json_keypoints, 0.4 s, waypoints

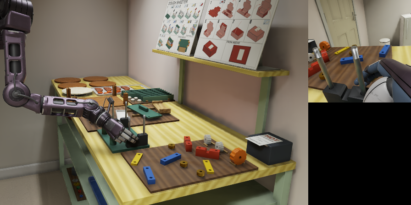R 347 -491 53, 72 -28 -64, -35 -94 1, 34, tips 12 16 104, 19 62 106, 5 62 106, -8 34 52, -18 33 48. Base. Camera -346 -1313 486, 68 69 -26, 72 -69 3
{"arm": {"points": [260.8, -458.3, 129.2, 356.4, -466.4, 52.4, 337.7, -516.6, 53.1], "thumb": [12.5, 16.1, 104.5], "index": [19.5, 62.4, 105.5], "middle": [5.3, 62.2, 105.6], "ring": [-8.1, 33.7, 51.7], "little": [-18.2, 32.7, 47.6]}, "base": [0.0, 0.0, 0.000]}

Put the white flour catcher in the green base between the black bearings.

{"arm": {"points": [260.9, -458.5, 196.6, 356.4, -467.0, 119.8, 338.1, -516.4, 120.6], "thumb": [12.5, 17.1, 104.5], "index": [19.5, 63.0, 105.2], "middle": [5.2, 62.7, 105.6], "ring": [-8.1, 33.6, 54.9], "little": [-18.1, 32.4, 49.5]}, "base": [0.0, -0.1, 0.000]}
